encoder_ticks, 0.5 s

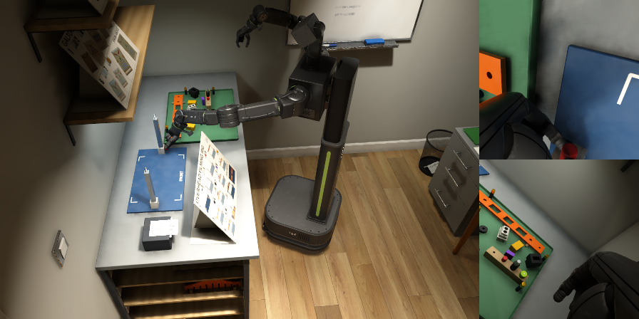R joints 102 61 -73 108 90 -80 24, 510 -222 321, 0 0 -100, 90 44 0, 18, tips 13 18 104, 13 61 106, 5 36 62, -9 34 55, -18 33 50. L joints 91 43 -118 62 75 -46 -58, 664 426 39, 35 77 -54, -31 63 71, 4, tips 13 -27 104, 13 -50 106, 6 -38 53, -9 -36 47, -18 -35 43. Torso joints 691. Base. Camera -292 1652 1386, 29 -66 -69, -92 -39 -2
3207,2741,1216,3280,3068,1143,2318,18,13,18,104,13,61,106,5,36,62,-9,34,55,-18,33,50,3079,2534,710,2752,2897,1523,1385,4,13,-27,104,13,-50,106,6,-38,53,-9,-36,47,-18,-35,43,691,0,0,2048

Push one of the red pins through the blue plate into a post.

3207,2741,1216,3280,3068,1143,2318,18,13,18,104,13,61,106,5,37,62,-9,34,55,-18,33,50,3078,2533,711,2749,2900,1525,1376,7,13,-26,104,13,-51,106,6,-38,53,-9,-36,47,-18,-35,43,691,0,0,2048
